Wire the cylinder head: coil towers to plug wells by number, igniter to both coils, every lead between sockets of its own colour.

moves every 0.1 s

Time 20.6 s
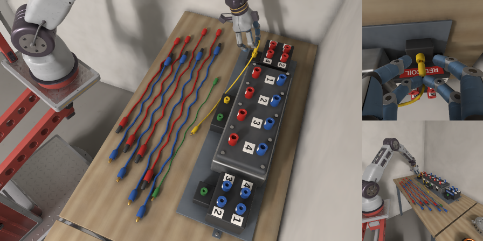C557 R569690453544589490538491592032t518476647i518524646m482507643r482493643e461584448

R500511500
R500511500
R499512500
R499513500
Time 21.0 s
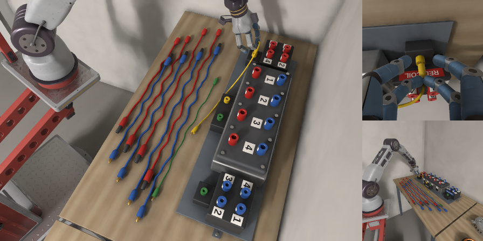C557 R569692453544589490538491592032t518476647i518524646m482508643r482493642e462585448

R499512500
R499508500
R500505500
R500501500
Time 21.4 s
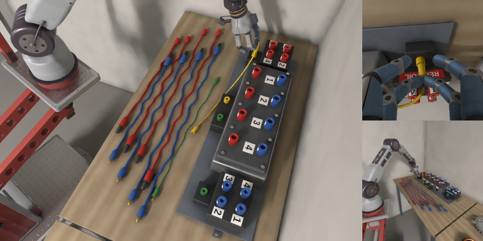C557 R569692453544589490538491592032t518476647i518524646m482508643r482493642e462585448

R500499500
R500498500
R500498500
hold
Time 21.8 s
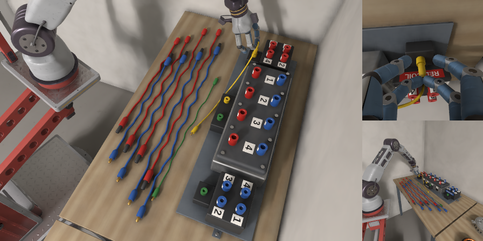C557 R569692453543590490539492592032t518476647i518524646m482507643r482494642e462585448

hold
Rt500504500i500497500m500508504r500491505
Rt500503500m500505503r500494504
R499500500t500504500i500496500m500513503r500485504
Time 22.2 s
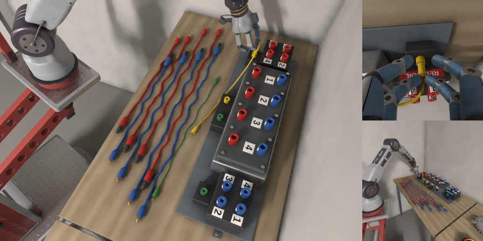C557 R569691453543590490539492592027t518479647i518522646m482512646r482489646e462585448

R498500500r500489502
R494499502t500501500m500507501r500493501
R488498504
R479497503499498502500
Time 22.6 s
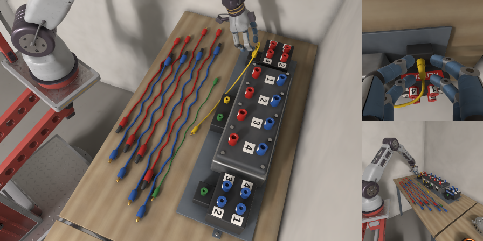C557 R566691454543590490538492592023t518480647i518520646m482520647r482480647e461583448

R470495499498495506500
R465494487496492510500
R465496469494490513500
R468498455493488514500
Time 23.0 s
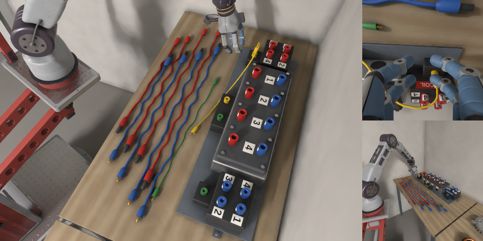C557 R552689446532594489528502596023t518480647i518520646m482520647r482480647e454577446

R470499449492488515500
R470499448492488515500
R471500448492488516500
R472499448493487515500
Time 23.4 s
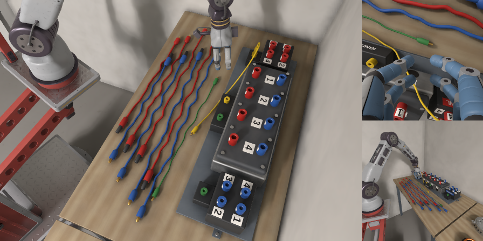C557 R539689426514598484509515598023t518480647i518520646m482520647r482480647e451574438

R473500449492487515500
R473499448492488515500
R474501449492488516500
R475500448492488515500
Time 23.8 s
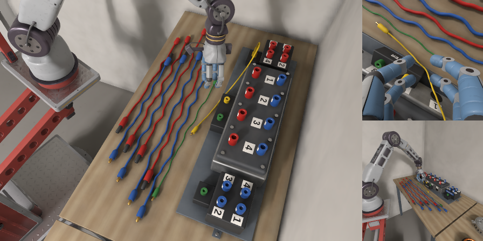C557 R526689405496597476487524596023t518480647i518520646m482520647r482480647e451574430

R475500449492488515500
R474500449492488515500
R475500449492488515500
R475500449492487515500
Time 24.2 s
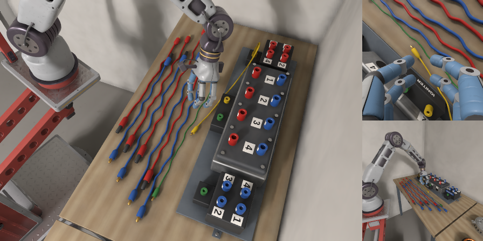C557 R515689385482592465466527590023t518480647i518520646m482520647r482480647e451575424

R475501449492487515500
R475502449492488515500
R475502449492488515500
R475502450492488515500
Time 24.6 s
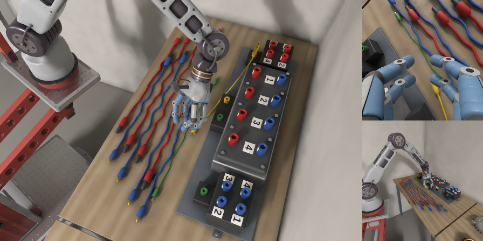C557 R504689364471583453445526579023t518480647i518520646m482520647r482480647e452576417

R475502450492488515500
R476503450492488515500
R476504450492487515500
R476505451492487515500
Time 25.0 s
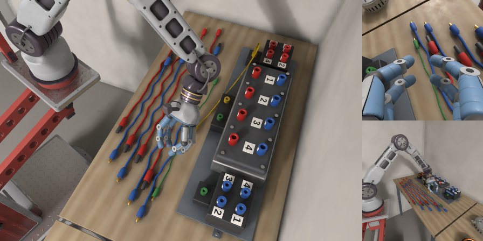C557 R493690344464571439427519566023t518480647i518520646m482520647r482480647e452579410

R475506451492487515500
R475507451492487515500
R476508451492487514500
R476511452492488514500
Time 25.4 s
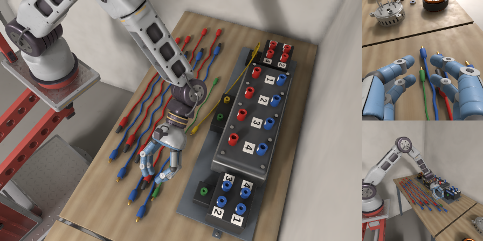C557 R482693324463557427414508550023t518480647i518520646m482520647r482480647e452583401

R476514454492488514500
R480517462493489513500
R487518474495492509500
R494514487496495505500
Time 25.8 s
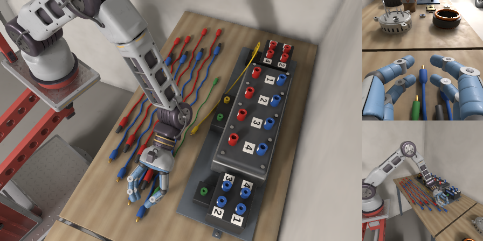C557 R474699310465545418408497538023t518480647i518520646m482520647r482480647e454589391

R498507495
R500502500499499501500
R500500500
hold
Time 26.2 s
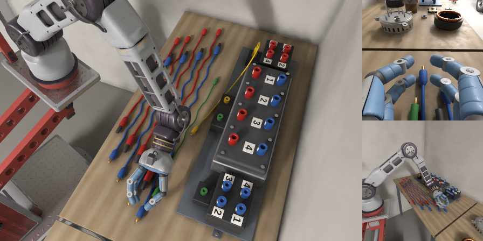C557 R474700310465543417407496537023t518480647i518520646m482520647r482480647e455591390

hold
hold
R500503500503501500500t500504500i500497500m500496500r500504500
R499506500506502500500t500505499i500494499m500494498r500507498
R499510498509502500500t500517494i500477491m500476490r500524490
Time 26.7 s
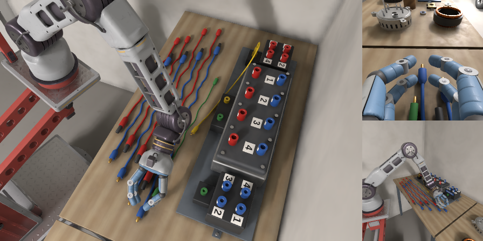C557 R474701310464548420408494538015t518484646i518516646m482515646r482485646e454591390

R499512498510502500500t500501500i500499500m500499500r500501500
R500513498508502500500i500504502
R500511500
R500508500
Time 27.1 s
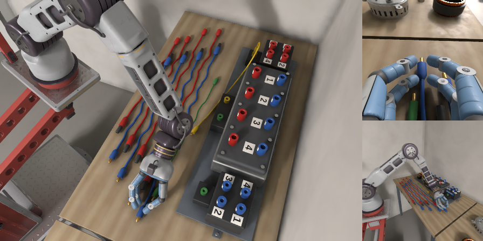C557 R474706309462555425409491539014t518485646i518515646m482515646r482485646e454593388

R500504500
R500502500
hold
hold
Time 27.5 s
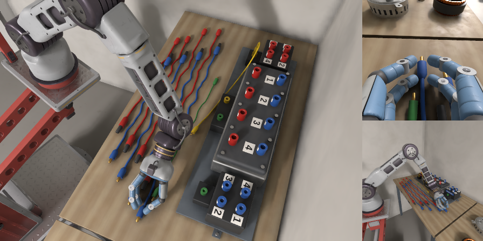C557 R474707309462555425408491539015t518484646i518515646m482515646r482485646e455593387

R500495500t500496500i500504500m500505500r500496500
R500489500i500505500m500507500
R500485500m500505500r500496500
R500486500m500502500
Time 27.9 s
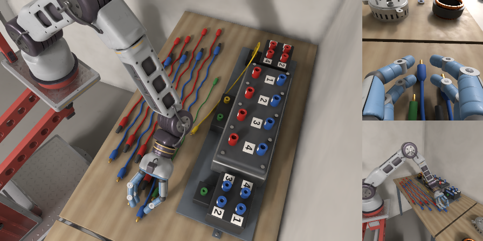C557 R474703309462555425408491539023t518480647i518520646m482521646r482481646e453591388

R500491500m500499500
R500496500
hold
hold
R500505500t500503500i500497500m500498500r500503500
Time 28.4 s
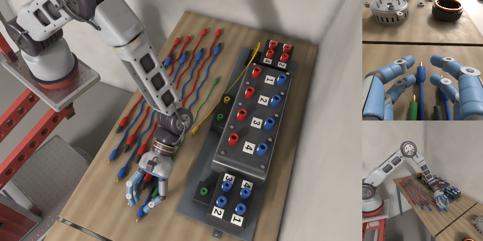C557 R474701309462555425408491539023t518480647i518520646m482520646r482480646e452590389

R500509499t500504499i500495499m500495499r500505499
R500513499t500516494i500478491m500478491r500523491
R500512500t500501500i500499500m500499500r500501500
R500510500t500504499i500493498m500493498r500507498
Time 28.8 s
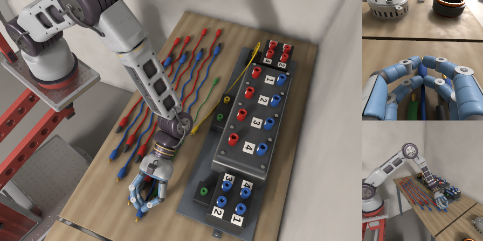C557 R474706309462555425409491539004t518489644i518509643m482510643r482491643e454592388

R500506500t500493503i500509504m500509504r500491504
Rr500492504
Rm500507503r500490504
Rm500503501r500497501
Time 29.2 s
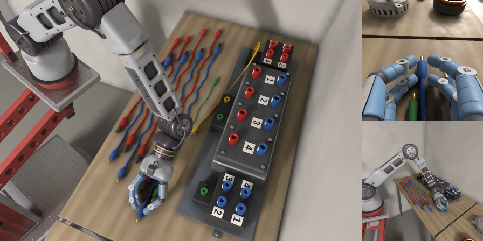C557 R474707309462555425408491539015t518484646i518515646m482515646r482483648e455593387

Ri500501501
Rr500502499
hold
R500497500t500496500i500504500m500505501r500497500
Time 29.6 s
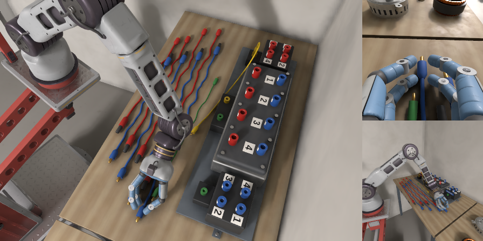C557 R474707309462555425408491539016t518484646i518516647m482516646r482484647e455593387

R500492500m500506501
R500487500
R500485500m500501500
R500488500
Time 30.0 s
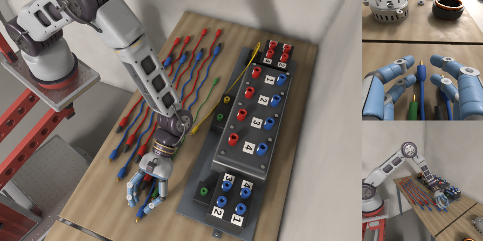C557 R474702309462555425408491539023t518480646i518520647m482521647r482480647e453591389

R500494500
hold
hold
R500505500t500501500i500498500m500497500r500503500
R500510500t500502500m500498499r500502499
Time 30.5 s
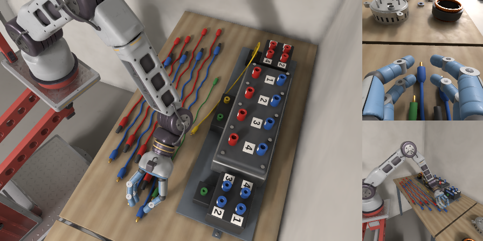C557 R474702309462555425408491539023t518480646i518520647m482520647r482481647e452590389

R500513500t500510497i500485495m500485495r500515495
R500512500t500501500i500499500m500498500r500502500
R500510500t500501500i500498500m500498500r500502500
R500506500t500498502i500504502m500504502r500495502
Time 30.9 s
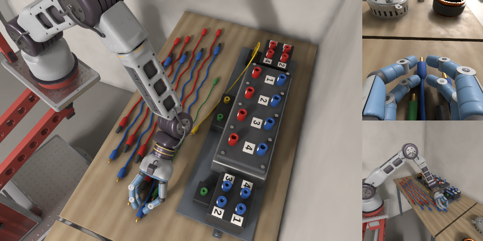C557 R473707309462555425408491539013t518484646i518514646m482514646r482487646e454593387

hold
R500501500
Rm500502501
hold
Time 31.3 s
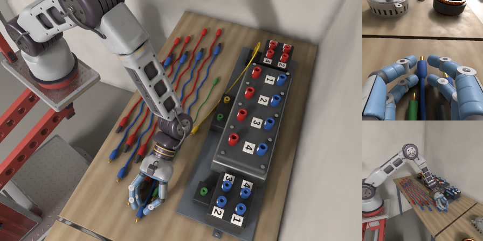C557 R474707309462555425408491539015t518484647i518515646m482515646r482484646e455593387

hold
Rm500502500
hold
R500497500t500497500i500504500m500505500r500497500
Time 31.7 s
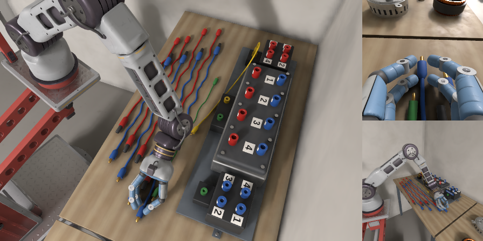C557 R474707309462555425408491539015t518484647i518515646m482515646r482484646e455593387

R500492500t500496499i500505500m500507500r500496500
R500487500t500496500i500504500r500496500
R500485500t500498500m500502500
R500488500m500499500
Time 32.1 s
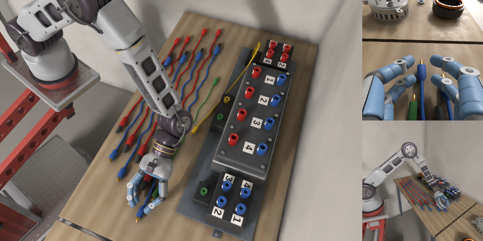C557 R474703309462555425408491539023t518480647i518520646m482522646r482480647e453591389

R500494500
R500498500
hold
hold
R500505499t500502500i500499500m500499500r500502500
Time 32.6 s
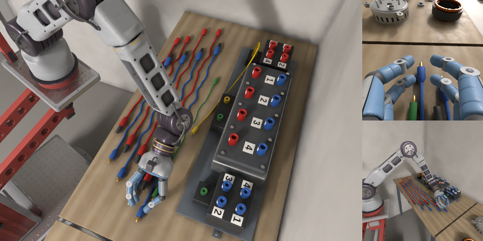C557 R474701309462555425408491539024t518480647i518520646m482520646r482480647e452590389

R500509499r500501500
R500513500t500510496i500486495m500486495r500514495
R500512500t500501500i500499500m500499500r500501500
R500510500t500500501i500500501m500500501r500500501
